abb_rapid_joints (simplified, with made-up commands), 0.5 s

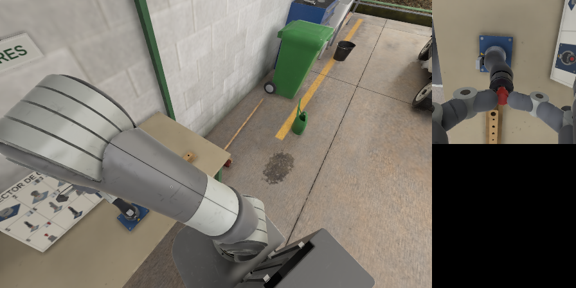R joints -53 30 -20 108 3 50 -8, 478 315 250, 1 2 -100, 95 32 1, 10, tips 0 -19 157, 30 101 174, 0 14 159, -30 94 176. Torso joints 902. Base. Camera 1 115 943, 50 -34 -80, -57 -82 0
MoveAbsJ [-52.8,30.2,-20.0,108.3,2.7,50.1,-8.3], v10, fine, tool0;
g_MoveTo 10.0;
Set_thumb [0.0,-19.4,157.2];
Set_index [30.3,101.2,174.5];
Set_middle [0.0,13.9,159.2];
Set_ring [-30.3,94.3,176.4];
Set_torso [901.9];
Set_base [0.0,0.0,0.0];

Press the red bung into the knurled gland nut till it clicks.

MoveAbsJ [-52.3,31.6,-19.4,108.6,3.9,48.2,-8.2], v30, fine, tool0;
g_MoveTo 0.0;
Set_thumb [0.0,-9.0,151.5];
Set_index [30.3,107.5,169.7];
Set_middle [0.0,-3.1,149.5];
Set_ring [-30.3,94.3,176.5];
Set_base [0.1,0.0,0.0];
